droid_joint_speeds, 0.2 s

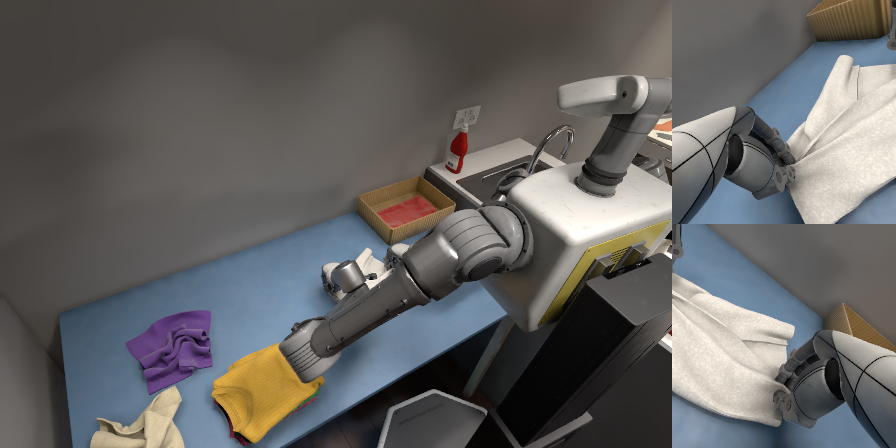R joints 54 18 -110 93 6 -71 116, 498 53 19, 3 0 -100, 99 14 3, 5, tips 18 46 130, 25 67 134, 7 68 134, -11 68 131. L joints 7 51 -56 107 -7 -49 74, 491 288 30, 5 0 -100, -100 4 -5, 0, tips 18 -47 132, 25 -62 135, 7 -61 134, -11 -58 132. Torso joints 906. Base. Camera -290 688 1081, 68 -33 -66, -40 -92 5

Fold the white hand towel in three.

[-0.01, -0.01, 0.00, -0.02, -0.01, 0.00, 0.00, 1.00, 0.005, 0.013, -0.007, -0.001, -0.013, -0.003, -0.005, -0.009, 0.000, 0.000, -0.006, 0.000, 0.00, 0.00, 0.00, 0.00, 0.00, 0.00, 0.00, 1.00, 0.000, 0.000, 0.000, 0.000, 0.000, 0.000, 0.000, 0.000, 0.000, 0.000, 0.000, 0.000, 0.000, 0.000, 0.000, 0.00]
